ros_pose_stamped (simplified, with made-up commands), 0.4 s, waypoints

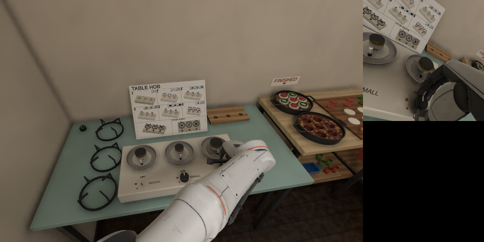R 386 -292 109, 0 1 -100, 95 -31 0, 29, tips 21 42 177, 34 92 178, 8 92 177, -15 61 79, -31 59 72. Base. Camera 9 -21 762, 73 -15 -67, -21 -98 0
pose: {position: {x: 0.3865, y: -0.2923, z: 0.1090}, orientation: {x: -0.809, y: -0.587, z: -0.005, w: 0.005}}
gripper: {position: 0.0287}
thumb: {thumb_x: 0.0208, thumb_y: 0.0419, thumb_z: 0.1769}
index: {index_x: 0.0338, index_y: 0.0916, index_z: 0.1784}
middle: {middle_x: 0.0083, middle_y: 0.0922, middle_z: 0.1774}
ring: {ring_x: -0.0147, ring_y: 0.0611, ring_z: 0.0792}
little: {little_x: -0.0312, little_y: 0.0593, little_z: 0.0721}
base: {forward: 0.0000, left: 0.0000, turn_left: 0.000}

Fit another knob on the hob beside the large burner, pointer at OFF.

pose: {position: {x: 0.3869, y: -0.2927, z: 0.0990}, orientation: {x: -0.809, y: -0.588, z: -0.005, w: 0.005}}
gripper: {position: 0.0137}
thumb: {thumb_x: 0.0226, thumb_y: 0.0549, thumb_z: 0.1739}
index: {index_x: 0.0331, index_y: 0.0840, index_z: 0.1764}
middle: {middle_x: 0.0087, middle_y: 0.0880, middle_z: 0.1761}
ring: {ring_x: -0.0147, ring_y: 0.0608, ring_z: 0.0792}
little: {little_x: -0.0303, little_y: 0.0588, little_z: 0.0726}
base: {forward: 0.0001, left: -0.0001, turn_left: 0.000}
